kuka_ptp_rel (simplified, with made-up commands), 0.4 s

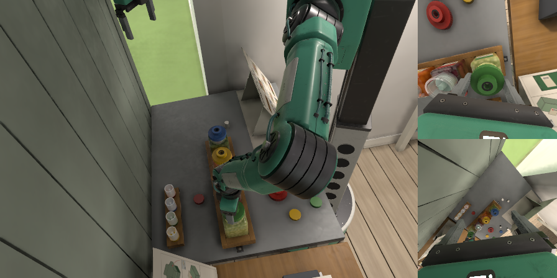R joints 120 -13 -110 57 129 -86 75, 593 187 613, 0 0 -100, -20 -98 0, 110. L joints 31 95 -91 120 53 -38 45, 237 520 156, 0 1 -100, -4 100 0, 73. Torso joints 890. Base. Camera 63 951 1062, 29 -59 -75, -95 -30 -13

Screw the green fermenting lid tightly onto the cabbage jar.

L: PTP_REL {A1 -3.25, A2 -0.12, A3 3.01, A4 0.10, A5 -0.89, A6 -0.12, A7 -39.36}
L: GRIP(59.9)
